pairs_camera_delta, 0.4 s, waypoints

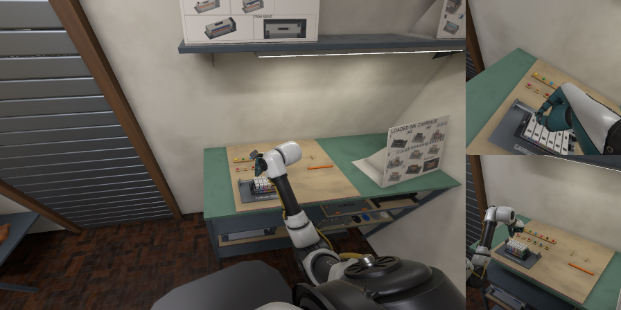R 109 78 699, -19 77 61, -15 -64 75, 0, tips 15 38 125, 16 54 126, 6 44 67, -10 41 60, -21 40 54. Base. Camera 665, 0 -72 -69

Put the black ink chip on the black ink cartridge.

position x=+8 y=+29 z=-16 rotation rx=-2.0 ry=-2.4 rz=+1.9 thumb thumb_x=+1 thumb_y=+7 thumb_z=-2 index index_x=+1 index_y=-7 index_z=-3 middle middle_x=+0 middle_y=+0 middle_z=+1 ring ring_x=+0 ring_y=+0 ring_z=+0 little little_x=+0 little_y=+0 little_z=+0 | base forward=+0 left=+0 turn_left=+0.0
